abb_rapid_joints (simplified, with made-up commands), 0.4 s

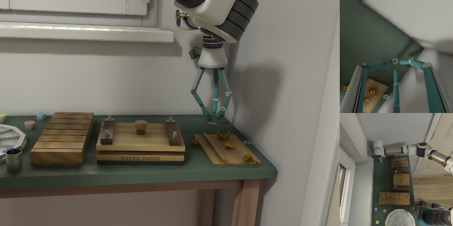R joints 56 44 -56 65 58 -84 89, 666 -491 38, 7 -9 -99, 26 -96 11, 25, tips 0 -19 199, 16 9 199, -17 9 199. Torso joints 383. Base. Camera -451 -380 380, 95 2 -30, 4 -100 5
MoveAbsJ [56.1,44.5,-55.7,65.2,58.1,-84.2,89.2], v10, fine, tool0;
g_MoveTo 24.9;
Set_thumb [0.0,-18.8,199.0];
Set_index [16.2,8.9,199.1];
Set_middle [-16.8,9.4,199.0];
Set_torso [383.1];
Set_base [0.0,0.0,0.0];

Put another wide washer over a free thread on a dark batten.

MoveAbsJ [59.8,40.7,-54.6,54.0,62.9,-86.3,84.2], v150, fine, tool0;
Set_thumb [0.0,-18.6,199.5];
Set_index [16.0,9.3,199.6];
Set_middle [-16.3,9.6,199.3];
Set_base [-0.1,0.1,0.0];
